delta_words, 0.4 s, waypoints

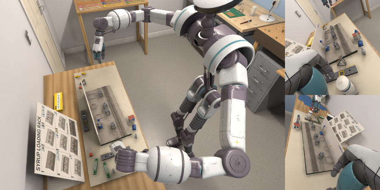R -315 875 1168, 0 100 0, -29 0 -96, 18, tips 21 31 153, 23 85 155, 9 55 93. L -119 970 441, -1 100 0, 56 1 -83, 55, tips 21 -20 153, 30 -95 155, 6 -96 154. Base. Camera 1958, -1 74 68, 100 1 0

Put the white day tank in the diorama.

R right 0 close 1t500500500i500501500m500500500 L right 11 down 12 away 19 tipaway 0 open 1t500500500i500500500m500500500 B500500500
